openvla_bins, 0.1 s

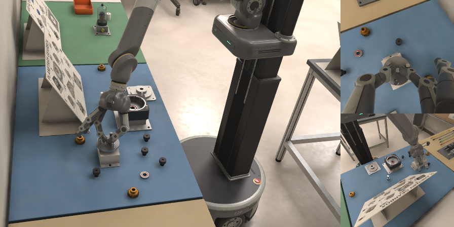R -225 87 1442, -21 97 15, -97 -22 10, 5, tips 0 -15 175, 30 102 173, 0 13 177, -30 102 173. Base. Camera 1044, 12 -79 -59

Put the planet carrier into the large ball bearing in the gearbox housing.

130 119 122 128 128 128 0 128 128 128 128 126 129 128 128 128 128 126 129 128 128 128
